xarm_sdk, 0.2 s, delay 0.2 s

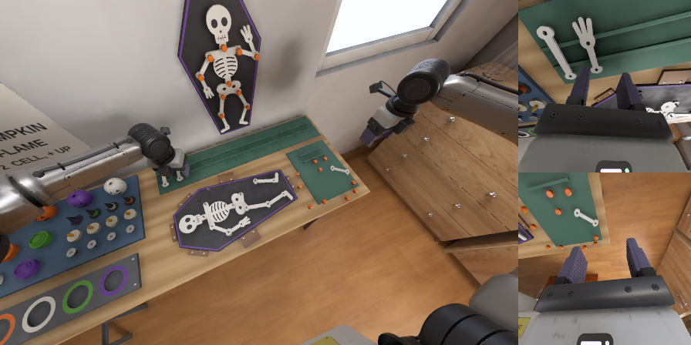R 446 -476 178, 0 0 -100, 10 -100 0, 64. L 597 147 64, 7 -3 -100, -30 -96 1, 44. Camera 222 -21 585, 46 -16 -87, -32 -95 0
right.set_servo_cartesian([445.6, -476.2, 178.5, -179.9, 0.0, 5.5])
right.set_gripper_position(580)
left.set_servo_cartesian([597.3, 147.3, 63.8, 179.7, -4.0, -17.2])
left.set_gripper_position(396)

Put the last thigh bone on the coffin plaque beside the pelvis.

right.set_servo_cartesian([445.6, -476.4, 178.5, -180.0, 0.1, 5.5])
left.set_servo_cartesian([623.5, 213.0, 62.0, 179.9, -4.1, 4.2])
